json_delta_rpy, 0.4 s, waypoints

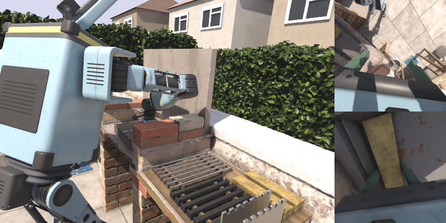R 443 -167 36, -1 1 -100, 57 82 0, 63. L 342 308 400, 0 0 -100, 0 100 0, 110. Base. Camera -538 -707 506, 89 39 -26, 41 -91 5

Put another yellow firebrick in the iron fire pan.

{"right": {"position": {"x": -0.3, "y": -0.2, "z": 16.6}, "rotation": {"roll": -0.1, "pitch": 0.2, "yaw": 0.0}, "grip": 0.57}}
